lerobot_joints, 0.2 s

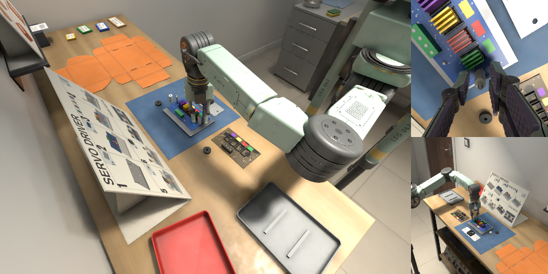R joints -15 101 82 107 77 95 25, 589 -304 57, 0 0 -100, -88 48 0, 26. Torso joints 617. Base. Camera 870 101 564, -38 -50 -78, -80 60 1
{"j1.pos": -14.5, "j2.pos": 101.0, "j3.pos": 81.9, "j4.pos": 106.8, "j5.pos": 77.3, "j6.pos": 94.6, "j7.pos": 25.3, "grip.pos": 22, "t1.pos": 617.2, "forward.pos": 0.0, "left.pos": 0.0, "turn_left.pos": 0.0}

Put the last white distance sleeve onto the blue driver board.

{"j1.pos": -14.5, "j2.pos": 101.3, "j3.pos": 81.6, "j4.pos": 106.6, "j5.pos": 76.9, "j6.pos": 94.9, "j7.pos": 25.3, "grip.pos": 22, "t1.pos": 617.3, "forward.pos": 0.0, "left.pos": 0.0, "turn_left.pos": 0.0}
